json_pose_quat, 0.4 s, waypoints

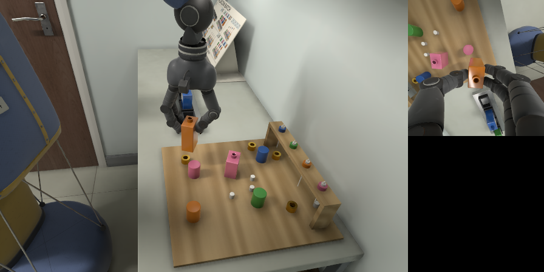R 674 -50 140, -1 -1 -100, -99 15 0, 26, tips 0 -25 176, 15 24 178, -15 24 178. Base. Camera 739 -586 531, -4 78 -62, 99 9 5
{"arm": {"position": [0.674, -0.050, 0.140], "rotation": [0.007, 0.652, -0.758, 0.003], "gripper": 0.026, "thumb": [0.000, -0.025, 0.176], "index": [0.015, 0.024, 0.178], "middle": [-0.015, 0.024, 0.178]}, "base": [0.000, 0.000, 0.000]}

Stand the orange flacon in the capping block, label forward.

{"arm": {"position": [0.654, 0.093, 0.139], "rotation": [0.004, 0.769, -0.640, 0.003], "gripper": 0.012, "thumb": [0.000, -0.008, 0.170], "index": [0.015, 0.010, 0.174], "middle": [-0.015, 0.012, 0.173]}}
